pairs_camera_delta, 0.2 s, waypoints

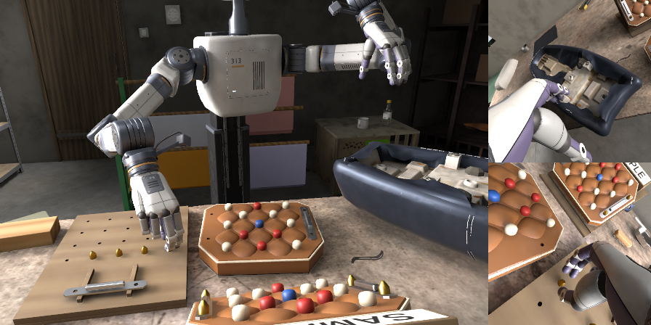R -152 154 695, 3 93 36, 53 29 -79, 23, tips 15 28 124, 24 66 125, 6 66 125, -10 40 66, -21 39 60. L 346 -221 892, 2 93 36, -38 -33 86, 96, tips 15 12 123, 21 -106 124, 4 -106 125, -13 -107 122, -28 -104 102. Base. Camera 436, -2 -93 -36

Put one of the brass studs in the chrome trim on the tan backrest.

R: position x=+0 y=+11 z=+4 rotation rx=-0.1 ry=-0.5 rz=-0.3 grip=+1 thumb thumb_x=+0 thumb_y=+0 thumb_z=+0 index index_x=+0 index_y=+0 index_z=+0 middle middle_x=+0 middle_y=+0 middle_z=+0 ring ring_x=+0 ring_y=+0 ring_z=+0 little little_x=+0 little_y=+0 little_z=+0 | L: position x=+0 y=+0 z=+0 | base forward=+0 left=+0 turn_left=+0.0
